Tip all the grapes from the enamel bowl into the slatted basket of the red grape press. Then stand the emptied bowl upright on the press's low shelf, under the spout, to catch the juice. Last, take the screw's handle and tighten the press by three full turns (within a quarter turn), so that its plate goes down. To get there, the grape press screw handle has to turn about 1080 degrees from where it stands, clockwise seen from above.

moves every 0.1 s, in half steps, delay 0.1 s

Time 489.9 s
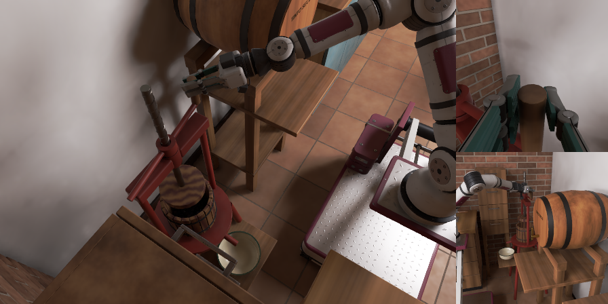C557 R472656404404526492492500600025e616617424

R575496427500508498500e545462474
R562496416500506498500e524458464
R547496406500506500500e504460460
R532498397500506500500e480460452
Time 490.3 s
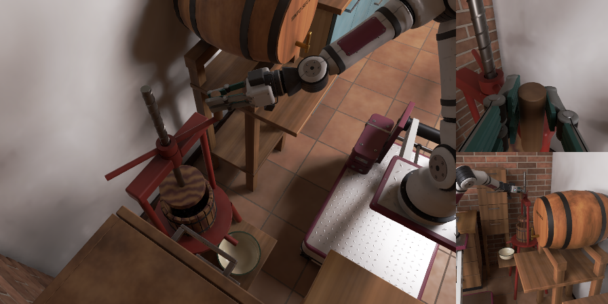C557 R486656388404527500500500600025e622608417

R516498391500506500500e461462444
R498498391502508500500e444466436
R486498392502508502500e430472431
R472498397500510502500e419476426
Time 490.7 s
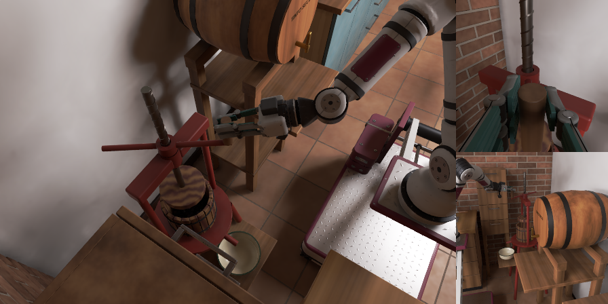C557 R488656362404525508508500600025e611601404

R459498402500508500500e412488431
R446496408500508500500e406504437
R438496416500508502500e401520446
R424496428500508504500e400534452
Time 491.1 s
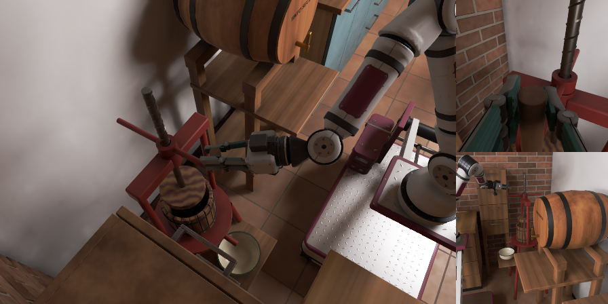C557 R479656345404525514515500599025e591601389

R418496438500506504500e404544455
R408496451502508502500e410550457
R405496465502508502500e415552460
R399496480500508504500e423556463
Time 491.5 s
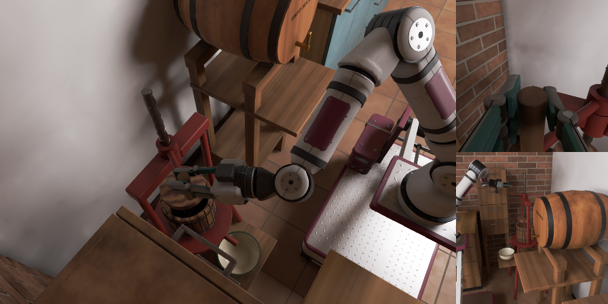C557 R460656333405523522523500597025e570612379

R400496494500508504500e431556463
R399496508502508502500e439558466
R401496523502510502500e445560469
R406496537500510504500
